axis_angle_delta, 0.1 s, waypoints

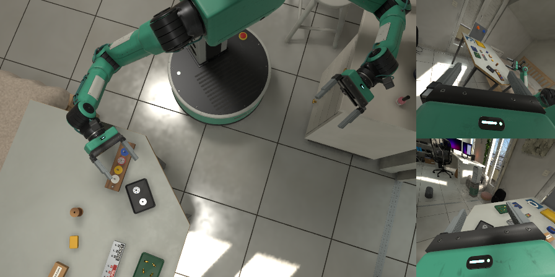R 355 -610 1012, 98 13 -17, 19 -89 42, 95. L 557 23 1123, 19 -98 -10, -90 -22 38, 110. Camera 597 -429 2179, -15 9 -99, 52 85 0

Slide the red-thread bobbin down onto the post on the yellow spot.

right position: -0.9 -0.7 -1.1; rotation: 0.21 0.85 0.48 4.3; gripper: 8.3
left position: 0.0 0.0 0.0; rotation: -0.43 -0.85 0.29 0.1
